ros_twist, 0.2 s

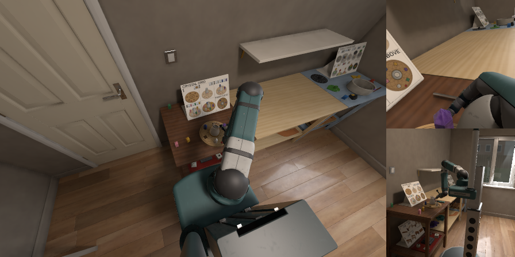R 485 -275 827, 75 10 -65, 13 -99 0, 10, tips 16 30 124, 15 65 126, 7 44 66. Base. Head -19 56. Camera 7 150 1661, 53 -18 -83, -32 -95 0

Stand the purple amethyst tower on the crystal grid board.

twist: {linear: {x: -0.004, y: 0.001, z: -0.007}, angular: {x: -0.04, y: 0.01, z: 0.05}}
gripper: {position: 0.000}
thumb: {thumb_x: 0.000, thumb_y: 0.000, thumb_z: 0.000}
index: {index_x: 0.000, index_y: 0.000, index_z: 0.000}
middle: {middle_x: 0.000, middle_y: 0.000, middle_z: 0.000}
cmd_vel: {linear: {x: 0.000, y: 0.000}, angular: {z: 0.00}}
head: {pan: 0.00, tilt: 0.00}
